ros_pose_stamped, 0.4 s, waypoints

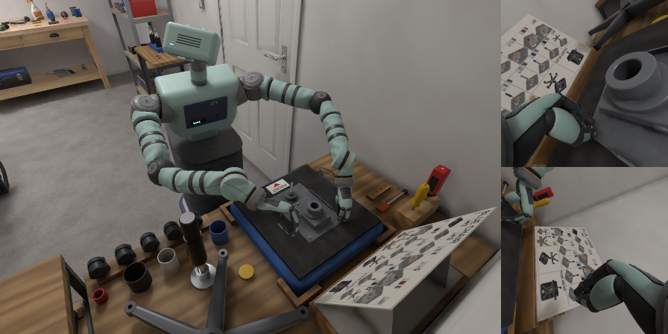R 787 15 244, 57 12 -81, 53 71 47, 0, tips 10 36 103, 18 41 105, 3 42 105. L 717 278 91, 0 0 -100, -93 37 0, 4, tips 13 -31 105, 20 -47 105, 5 -47 105. Base. Camera 1144 -261 839, -70 32 -64, 44 90 -3
right_pose: {position: {x: 0.7868, y: 0.0152, z: 0.2439}, orientation: {x: 0.343, y: 0.888, z: 0.165, w: 0.257}}
right_gripper: {position: 0.0000}
right_thumb: {thumb_x: 0.0101, thumb_y: 0.0359, thumb_z: 0.1028}
right_index: {index_x: 0.0180, index_y: 0.0412, index_z: 0.1050}
right_middle: {middle_x: 0.0029, middle_y: 0.0420, middle_z: 0.1051}
left_pose: {position: {x: 0.7174, y: 0.2778, z: 0.0908}, orientation: {x: -0.559, y: 0.829, z: -0.001, w: 0.002}}
left_gripper: {position: 0.0038}
left_thumb: {thumb_x: 0.0133, thumb_y: -0.0305, thumb_z: 0.1045}
left_index: {index_x: 0.0202, index_y: -0.0467, index_z: 0.1055}
left_middle: {middle_x: 0.0053, middle_y: -0.0471, middle_z: 0.1054}
base: {forward: 0.0000, left: 0.0000, turn_left: 0.000}

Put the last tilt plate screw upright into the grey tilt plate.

right_pose: {position: {x: 0.7868, y: 0.0150, z: 0.2440}, orientation: {x: 0.343, y: 0.888, z: 0.164, w: 0.257}}
right_gripper: {position: 0.0002}
right_thumb: {thumb_x: 0.0093, thumb_y: 0.0370, thumb_z: 0.1023}
right_index: {index_x: 0.0181, index_y: 0.0392, index_z: 0.1047}
right_middle: {middle_x: 0.0031, middle_y: 0.0417, middle_z: 0.1042}
left_pose: {position: {x: 0.7177, y: 0.2775, z: 0.0880}, orientation: {x: -0.559, y: 0.829, z: -0.001, w: 0.002}}
left_gripper: {position: 0.0000}
left_thumb: {thumb_x: 0.0139, thumb_y: -0.0346, thumb_z: 0.1035}
left_index: {index_x: 0.0192, index_y: -0.0449, index_z: 0.1044}
left_middle: {middle_x: 0.0052, middle_y: -0.0451, middle_z: 0.1049}
